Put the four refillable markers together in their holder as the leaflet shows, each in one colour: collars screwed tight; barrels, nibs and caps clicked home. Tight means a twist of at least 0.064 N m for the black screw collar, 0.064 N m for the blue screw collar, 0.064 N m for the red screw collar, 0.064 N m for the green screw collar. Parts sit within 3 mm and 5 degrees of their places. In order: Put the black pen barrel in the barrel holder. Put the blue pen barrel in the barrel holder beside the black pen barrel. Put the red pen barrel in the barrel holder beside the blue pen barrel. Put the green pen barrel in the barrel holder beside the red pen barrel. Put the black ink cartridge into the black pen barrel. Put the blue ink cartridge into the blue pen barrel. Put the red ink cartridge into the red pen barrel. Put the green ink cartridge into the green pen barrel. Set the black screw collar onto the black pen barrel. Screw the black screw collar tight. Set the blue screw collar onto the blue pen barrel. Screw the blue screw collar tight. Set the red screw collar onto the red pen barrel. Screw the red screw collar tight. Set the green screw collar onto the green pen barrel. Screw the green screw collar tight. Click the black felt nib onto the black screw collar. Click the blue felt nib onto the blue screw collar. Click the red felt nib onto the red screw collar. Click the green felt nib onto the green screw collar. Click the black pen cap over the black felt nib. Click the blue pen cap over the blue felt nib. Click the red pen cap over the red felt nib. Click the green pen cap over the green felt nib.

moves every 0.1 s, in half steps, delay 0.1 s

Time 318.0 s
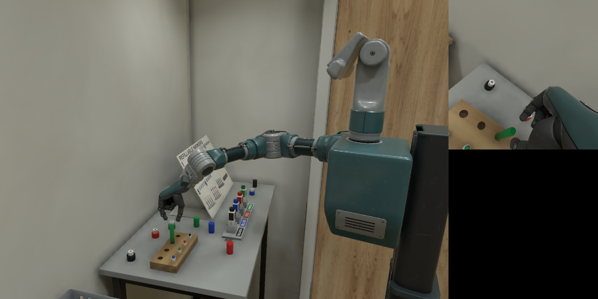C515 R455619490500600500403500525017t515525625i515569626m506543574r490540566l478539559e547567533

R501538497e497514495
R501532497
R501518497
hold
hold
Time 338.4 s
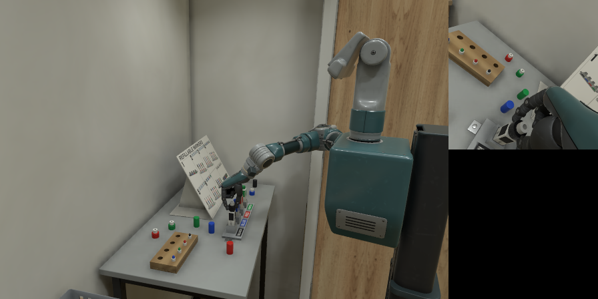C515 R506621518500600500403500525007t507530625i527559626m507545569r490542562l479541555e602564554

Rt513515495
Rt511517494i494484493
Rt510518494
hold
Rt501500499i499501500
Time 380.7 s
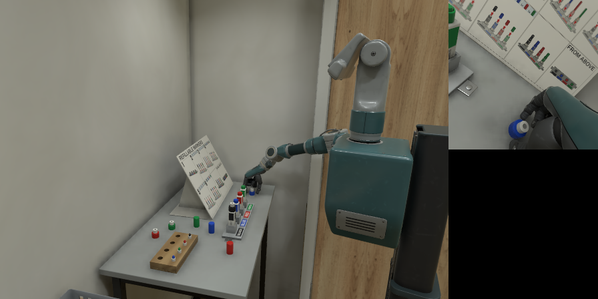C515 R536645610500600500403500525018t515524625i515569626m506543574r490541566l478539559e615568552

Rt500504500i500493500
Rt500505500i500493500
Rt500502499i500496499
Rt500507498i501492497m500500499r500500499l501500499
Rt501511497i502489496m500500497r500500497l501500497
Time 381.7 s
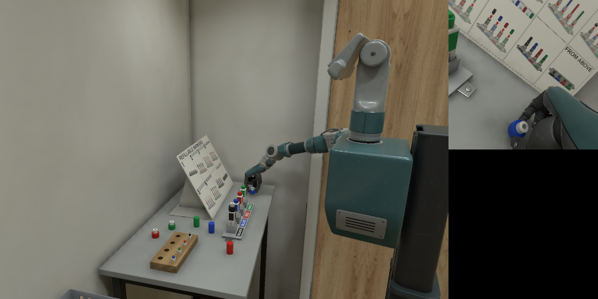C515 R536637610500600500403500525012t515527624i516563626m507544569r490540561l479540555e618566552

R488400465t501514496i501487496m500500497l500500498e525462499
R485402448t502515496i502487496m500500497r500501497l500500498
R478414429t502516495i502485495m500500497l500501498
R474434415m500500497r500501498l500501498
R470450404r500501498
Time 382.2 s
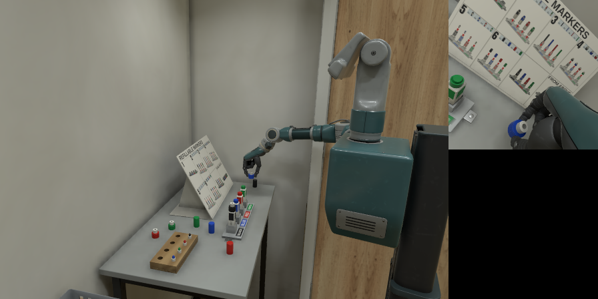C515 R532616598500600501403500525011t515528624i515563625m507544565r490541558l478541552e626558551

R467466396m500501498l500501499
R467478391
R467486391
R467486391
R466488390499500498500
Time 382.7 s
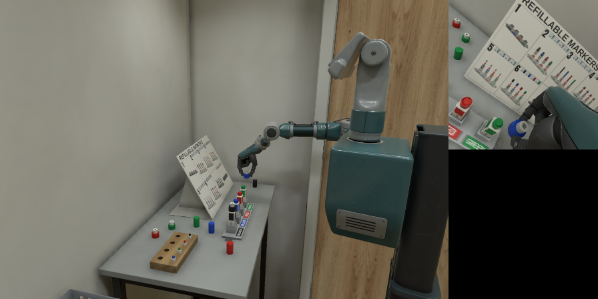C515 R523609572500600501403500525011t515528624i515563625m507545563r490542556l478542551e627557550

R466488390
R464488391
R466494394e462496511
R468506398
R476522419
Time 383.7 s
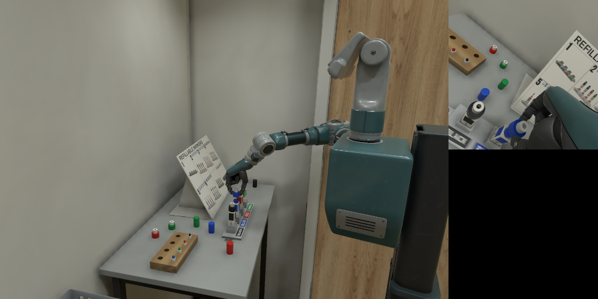C515 R512614535501600499403501525011t515528624i515563625m507545563r490542556l478542551e615559553

hold
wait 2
R499500498
R500502500
hold
hold
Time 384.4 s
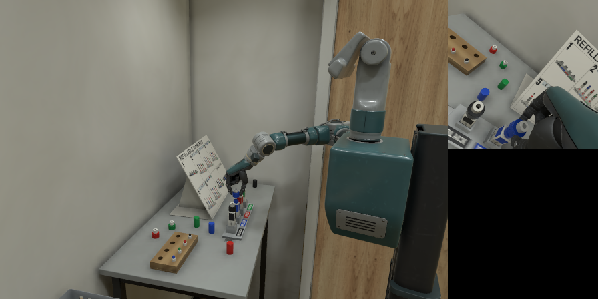C515 R512615536501600499403501525011t515528624i515563625m507545563r490542556l478542551e615560553

hold
R500500496503502501500
R501504497
R501508497503500501500
R501508497501498502500
R501508497
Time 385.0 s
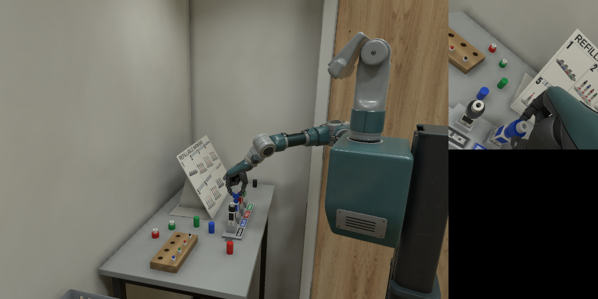C515 R511616536501600501403500525011t515528624i515563625m507545563r490542556l478542551e615560553

R501508497
R501510497
R501510497
R501508497
R501508497
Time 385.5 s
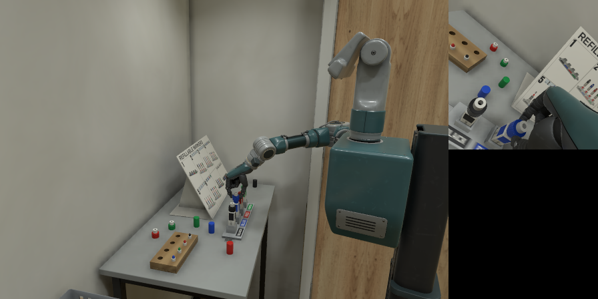C515 R511619536500600501403500525011t515528624i515563625m507545563r490542556l478542551e615561553

R501508497
R501510497t500515496r500501500
R501506497
hold
hold
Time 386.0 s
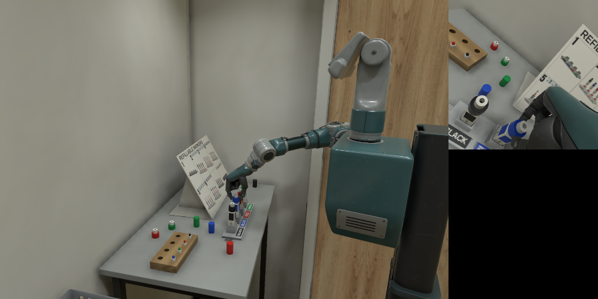C515 R511620536500600501403500525011t515528624i515563625m507545563r490543556l478542551e614561553

Rt501515496m500500501
Rt500501499i500499499m500500502r500499502l500500501
Rt500495500i500505500m500500503l500499502
Rt496496500i504504500r500499503
Rt490499500i510501500m500500502l501499502
Rt486505500i514496500m500500502r500500502
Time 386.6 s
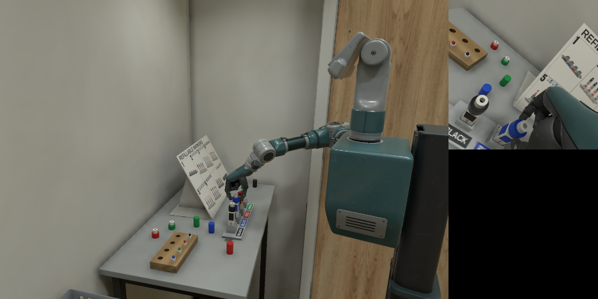C515 R511621536500600501403500525017t508524624i522566625m507545566r490541559l478541553e614561553

Rt487508500i513493500l501500502
Rt494509500i505492500m500500502r500500501
Rt504512500i497488498r500500501l500500501
Rt511515498i491484495r500500501
Rt514510499
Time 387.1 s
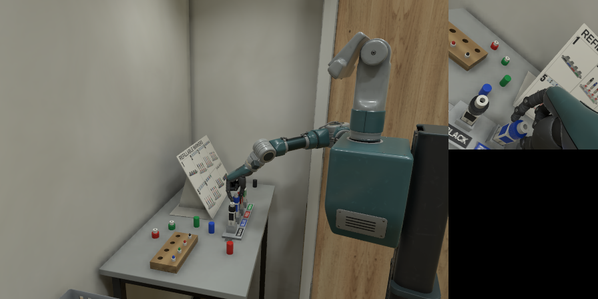C515 R511620536500600501403500525002t501535624i529558625m507545568r490542561l478541555e614561553

Rr500500501
Rt514509498i494487495m500500501l500500501
Rt513511497i493487494
Rt513512496
Rt513514496i493486494
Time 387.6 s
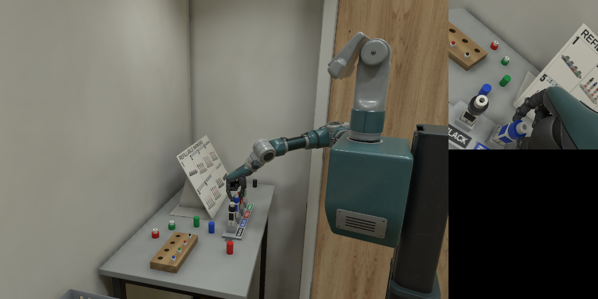C515 R511620536500600501403500525007t506530624i525560626m507545569r490542562l478541556e614561553

Rt513515495i494486494
Ri495485494
Rt510518494
Rt503500499i497501500
Rt501498499i498504500
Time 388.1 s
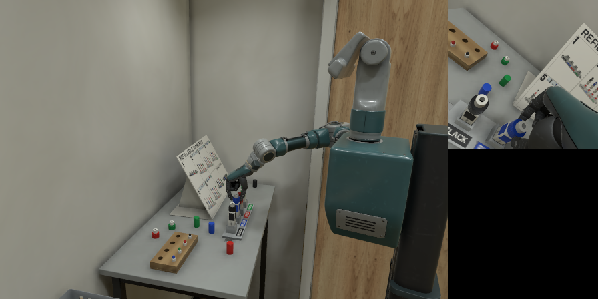C515 R512621536500600501403500525013t515526624i516563626m507545569r490542562l478541556e615561553

Rt500496500i499506500
Rt498498500i501504500
R501500497t493500500i507501500
Rt487504500i512497500
Rt486507500i514493500
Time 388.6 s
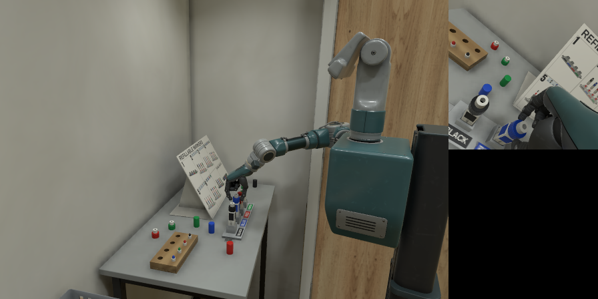C515 R511621536500600501403500525016t508524624i523566626m507545569r490542562l478541556e614561553

Rt491508499i509492499
Rt500510499i500490498
Rt509514498i493486496
Rt513515498i491484495
Rt514509499i493487496
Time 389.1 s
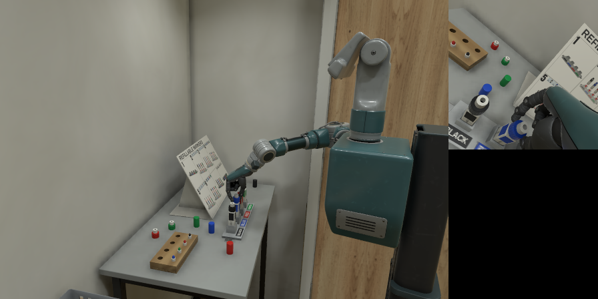C515 R511621536500600501403500525002t502534624i529557625m507545569r490542562l478541556e614561553

hold
Rt513510498i493487494
Rt513512497i493487494
Rt513513496i492486493
Rt513514495i494486494
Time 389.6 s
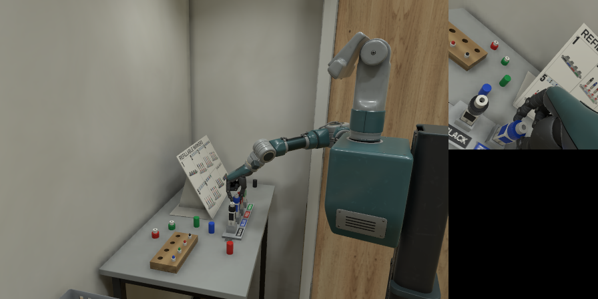C515 R511621536500600501403500525009t508529625i522561626m507545569r490542562l478541556e614561553

Ri495485494
Rt511517494
Ri499485494
Rt502499499i498503500
Rt500496499i499506500
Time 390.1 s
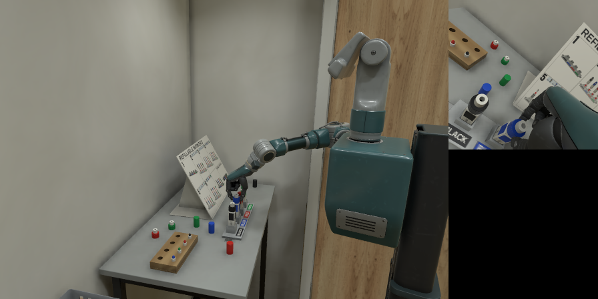C515 R512621536500600501403500525012t515527624i516562625m507545569r490542562l478541556e615561553

Rt499496500i500506500
Rt495498500i505503500
Rt489502500i511499500
Rt486506500i514494500
Rt487508500i511493500
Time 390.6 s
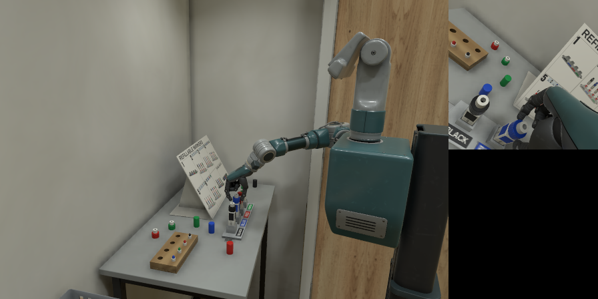C515 R511621536500600501403500524015t505525624i526565625m507545569r490542562l478541556e614561553

Rt496509500i503491499
Rt506513499i495488497
Rt513516498i492484495
Rt514510499i493487496
hold
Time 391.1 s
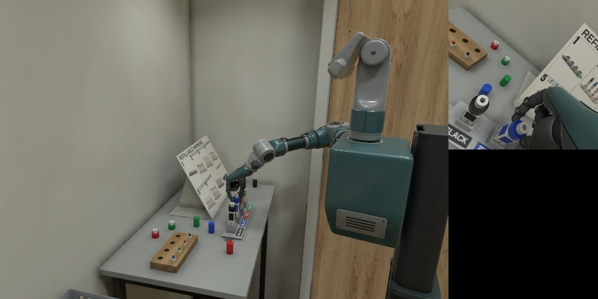C515 R511621536500600501403500525003t503534624i529558626m507545569r490542562l478541556e614561553

Rt513509498i493488495
Rt513510497i493487494
Rt513511496i493486494
Rt513513495i494486493
Rt512515495i494486494
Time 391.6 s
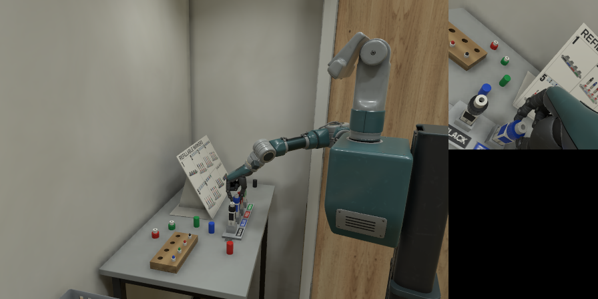C515 R511621536500600501403500525008t509529624i523560626m507545569r490542562l478541556e615561553

hold
Rt510517494
Rt503500499i497502500
Rt502497499i498505500
Rt501496500i499506500
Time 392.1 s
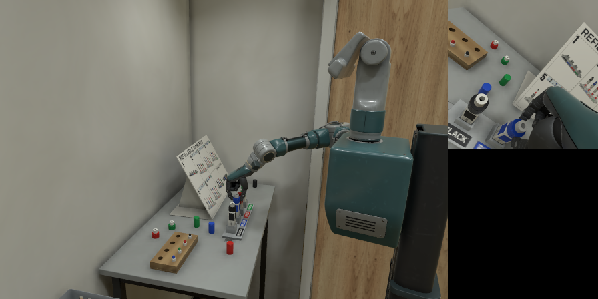C515 R512621536500600501403500525014t514525624i515563625m507545569r490542562l478541556e615561553

Rt498498500i503504500
Rt492500500i509501500
Rt486505500i513496500
Rt486508500i513493500
R501500497t493509500i507492500
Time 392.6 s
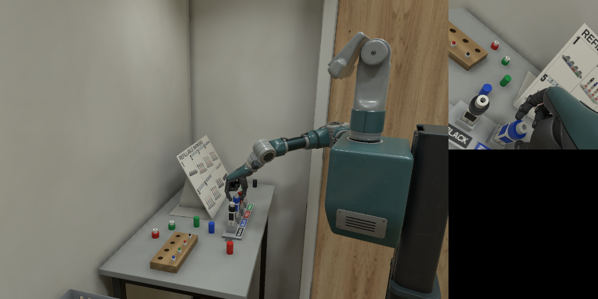C515 R511621536500600501403500525010t500529624i530562625m507545569r490542562l478541556e614561553

Rt503511499i499489498
Rt510514498i492485496
Rt512515497i491484494
Rt513509499i492488495
Rt514509499
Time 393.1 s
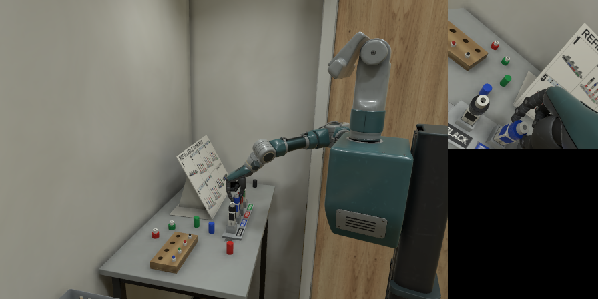C515 R511621536500600501403500525002t502535624i528557626m507545569r490542562l478541556e614561553

Rt514509498
Rt513511497i494487494
Rt513513496i494486494
Rt513514495i494486494
Ri495485494
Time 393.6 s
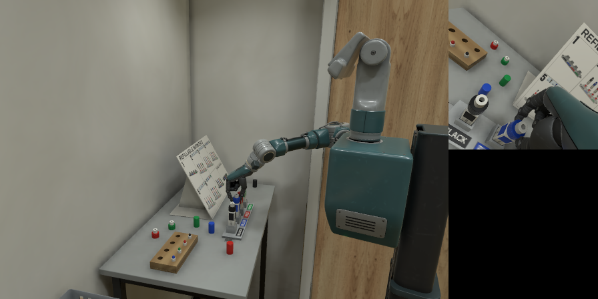C515 R512621536500600501403500525009t510529625i521561626m507545569r490542562l478541556e615561553

Rt511517494i496485494
hold
Rt502498499i498504500
Rt501496499i500507500
Rt499496499i501506500
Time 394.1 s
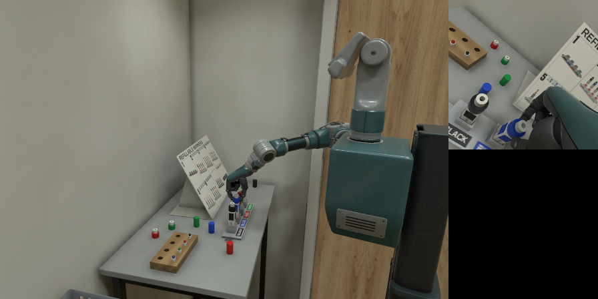C515 R512621536500600501403500525014t514525624i515564625m507545569r490542562l478541556e614561553

Rt494499500i506503500
Rt488503500i511498500
Rt486507500i514494500
Rt490508500i510492500
Rt498510500i502491499
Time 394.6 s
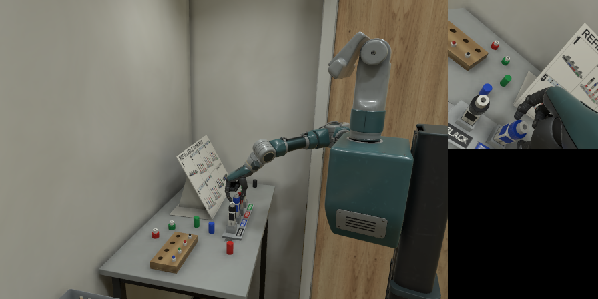C515 R511621536500600501403500525010t500529624i530562625m507545569r490542562l478541556e614561553

Rt507513499i494487497
Rt512515498i491484495
Rt514509499i493487496
Ri494488495
Rt513509498
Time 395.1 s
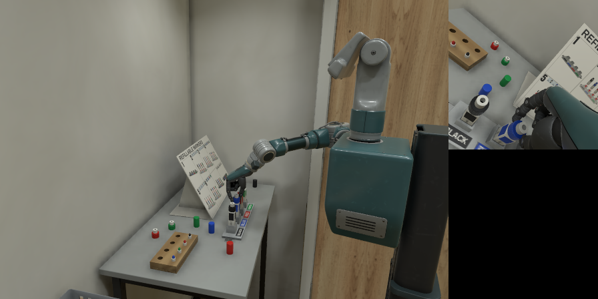C515 R511621536500600501403500525004t505533625i527559626m507545569r490542562l478541556e614561553

Rt513511497i494487494
Rt512512496i493486494
Rt512513495
Rt512515495i494485494
Rt512516495i497485494
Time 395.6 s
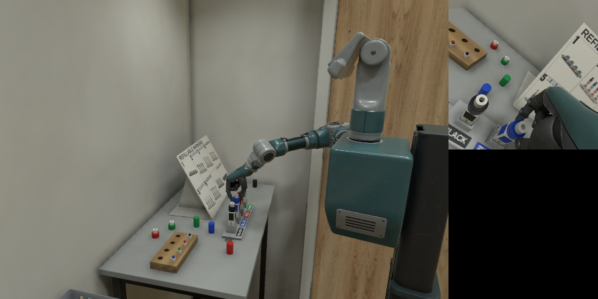C515 R511621536500600501403500525009t510529624i520561626m507545569r490542562l478541556e615561553

hold
Rt503500499i498503500
Rt501497499i498506500
Rt500496499i499506500
Rt497498500i504504500
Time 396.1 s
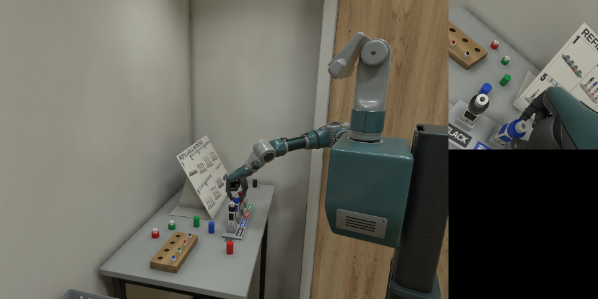C515 R511621536500600501403500525017t514524624i515566625m507545569r490542562l478541556e614561553

Rt491501500i510500500
Rt486505500i513495500
Rt487507500i512493500
Rt495509500i506492499
Rt505512499i498488497
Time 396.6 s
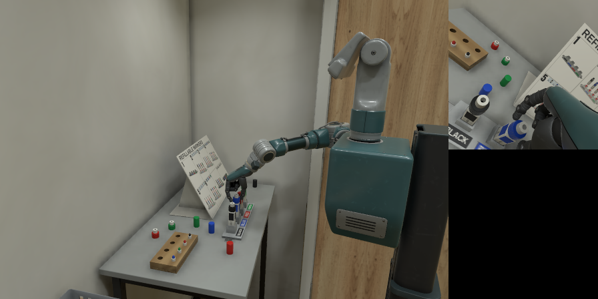C515 R511621536500600501403500525006t499532624i531559625m507545569r490542562l478541556e614561553

Rt512516498i492484495
Rt514510499i492487496
hold
Rt513509498i493488495
Rt512511497i493487494
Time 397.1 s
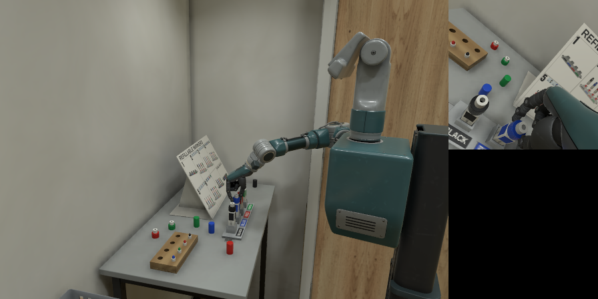C515 R511621536500600501403500525005t505532625i527559626m507545569r490542562l478541556e614561553

Rt512512496i493487494
Rt513513496i494486494
Rt513515495i495486494
Ri496485494
Rt510517494i497485494
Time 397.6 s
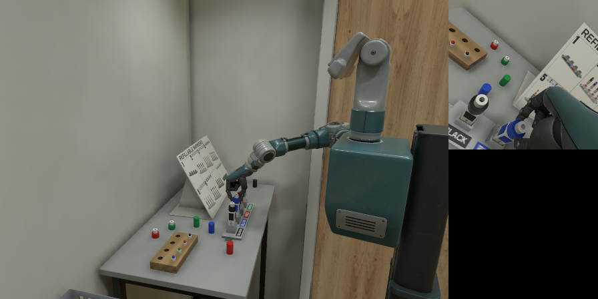C515 R512621536500600501403500525010t511528625i519561625m507545569r490542562l478541556e615561553

Rt503500499i496502500
R500500496t502498499i498504500
Rt501496499i499506500
Rt499497500i502505500
Rt493500500i507502500
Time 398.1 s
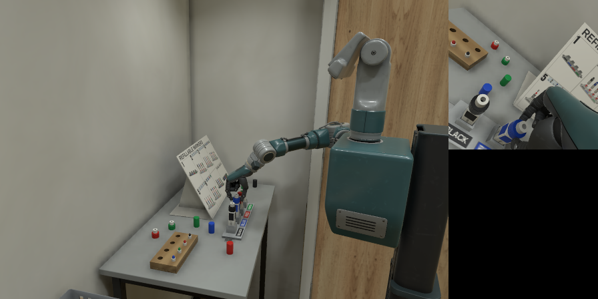C515 R511621536500600501403500524018t513523624i516567625m507545569r490542562l478541556e614561553

Rt487504500i512497500
Rt486507500i514493500
Rt492508500i509492500
Rt501511500i501490499
Rt509514499i493486496
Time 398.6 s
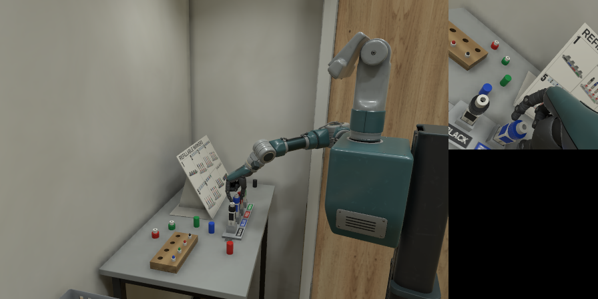C515 R511621536500600501403500525003t501534624i530558625m507545569r490542562l478541556e614561553

Rt512515497i491484494
Rt513509499i492487495
hold
Rt513509498i493487495
Rt513511496i494487494
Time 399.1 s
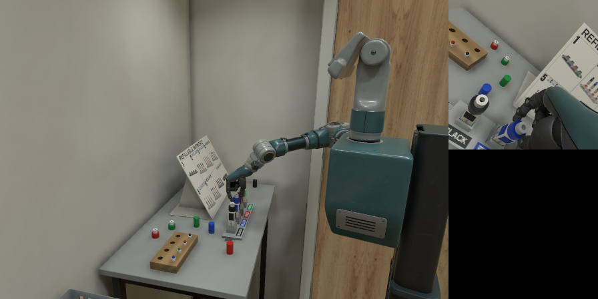C515 R511621536500600501403500525005t505532625i526559626m507545569r490542562l478541556e614561553

Ri494486494
Rt512514495
Rt511516495i496486494
Rt511517494
hold
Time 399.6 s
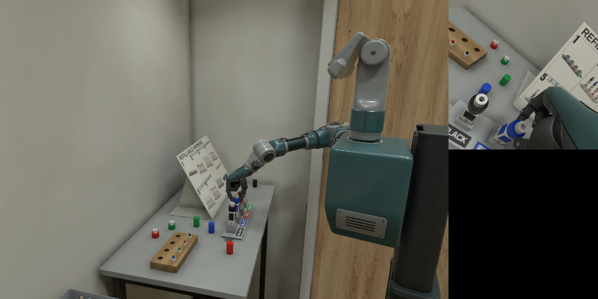C515 R512621536500600501403500525010t512528624i517561625m507545569r490542562l478541556e615561553

Rt503499499i498503500
Rt501496500i499506500
Rt500496500i500506500
Rt495498500i504504500
Rt489502500i510499500
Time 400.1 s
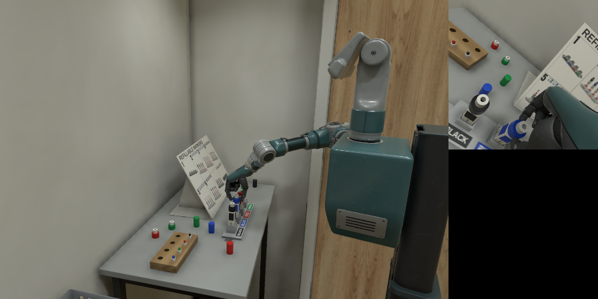C515 R511621536500600501403500524018t513524624i517567625m507545569r490542562l478541556e614561553

Rt486506500i514494500
Rt488507500i512493500
Rt497509499i504491499
Rt506513499i495487497
Rt512516498i491484495
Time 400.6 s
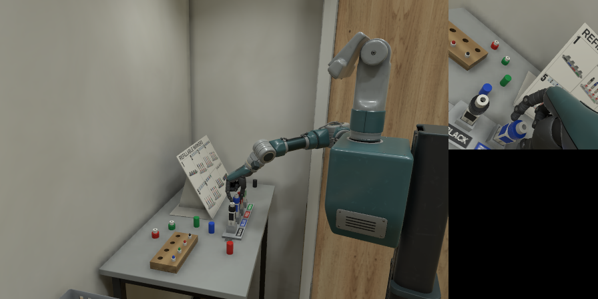C515 R511621536500600501403500525002t501534624i530557625m507545569r490542562l478541556e614561553

Rt514510499i492487496
hold
Rt513509498i493488495
Rt512511497
Rt512512496i494486494
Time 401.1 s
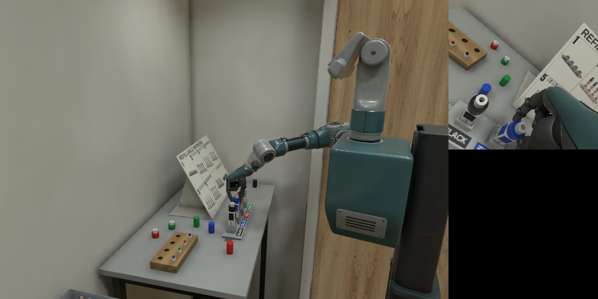C515 R511621536500600501403500525006t506531625i525559626m507545569r490542562l478541556e614561553

Rt512514495i495486493
Rt512515495i495486494
R501500495t512516495i496485494
Rt510517494
Rt504500499i497502500
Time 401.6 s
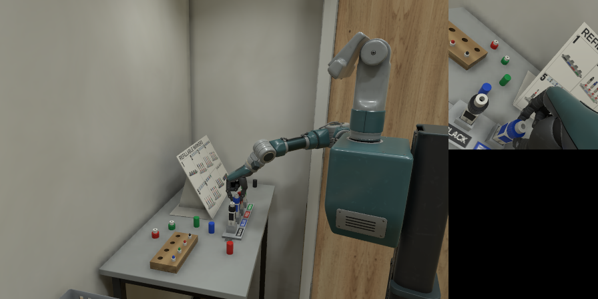C515 R512621536500600501403500525011t514527624i517561625m507545569r490542562l478541556e615561553

Rt502497499i498505500
Rt501496500i499506500
Rt498497500i502504500
Rt492500500i508501500
Rt487505500i513496500
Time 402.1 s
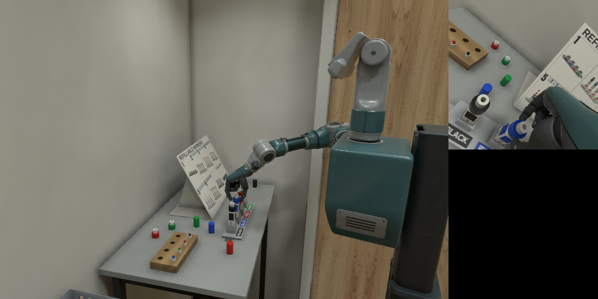C515 R511621536500600501403500524018t511523624i519567625m507545569r490542562l478541556e614562553

Rt486508500i513493500
Rt492509500i507492500
Rt503511499i499489498
Rt511515498i493485495
Rt512515497i491484494
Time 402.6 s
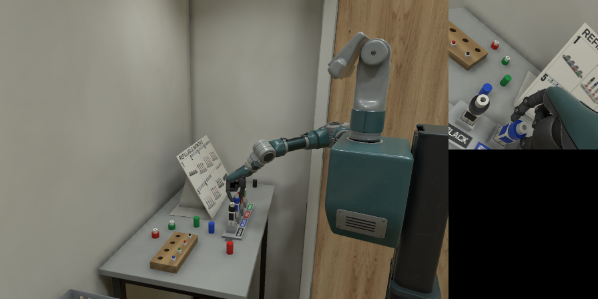C515 R511621536500600501403500525001t502535624i530557625m507545569r490542562l478541556e614562553

Rt513509499i492488495
hold
Rt514509498
Rt513511496i494487494
Rt513512496
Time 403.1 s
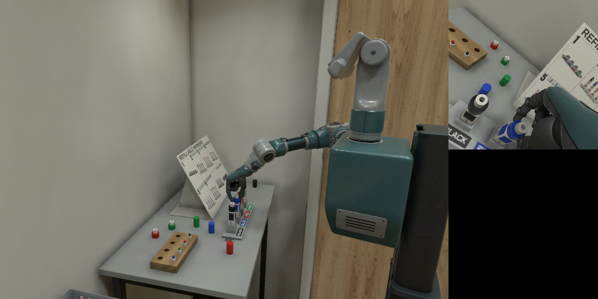C515 R511621536500600501403500525006t506532624i525560626m507545569r490542562l478541556e615561553

Rt513513495i494486494
Rt512515495
Ri497485494
Ri499485495
Rt502498499i497504500
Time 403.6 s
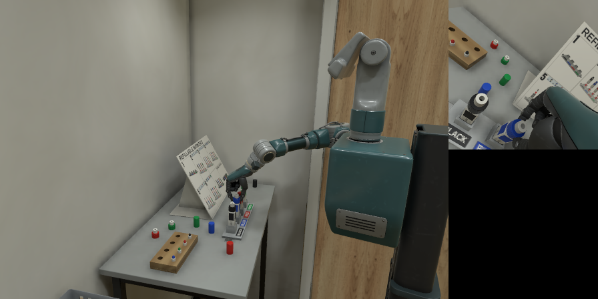C515 R512621536500600501403500525011t514527624i516561625m507545569r490542562l478541556e615561553

Rt502496499i499507500
Rt500496500i501506500
Rt495499500i506503500
Rt488503500i511498500
Rt485507500i513494500
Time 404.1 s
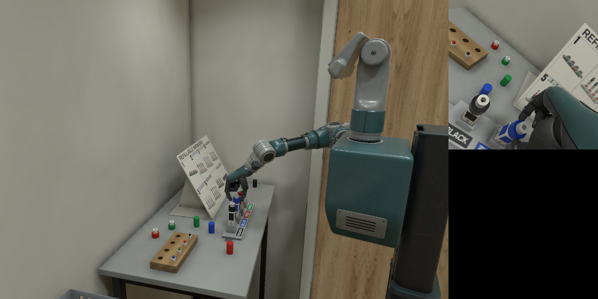C515 R511621536500600501403500524015t506525624i524565625m507545569r490542562l478541556e614562553

Rt490508500i510493500
R501500497t499510500i502491499
Rt508513499i495487497
Rt512515498i491484495
Rt514509499i493487496
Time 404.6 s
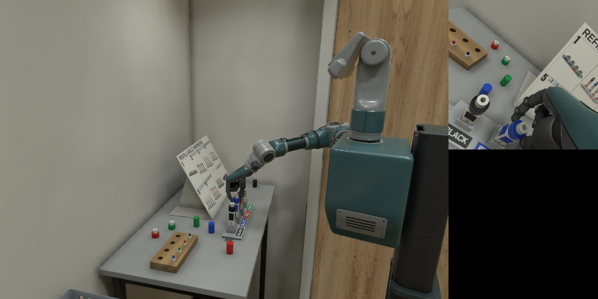C515 R511621536500600501403500525002t502535624i529558625m507545569r490542562l478541556e614562553

hold
Rt513509498i494487495
Rt512511497i493487494
Rt512512496
Rt512513495i494486493
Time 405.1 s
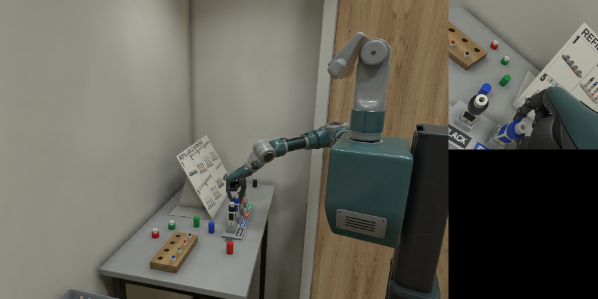C515 R511621536500600501403500525007t507530625i523560626m507545569r490542562l478541556e614562553

Rt512515495i495486494
Rt512516494
hold
Rt503499499i497503500
Rt502496500i498506500
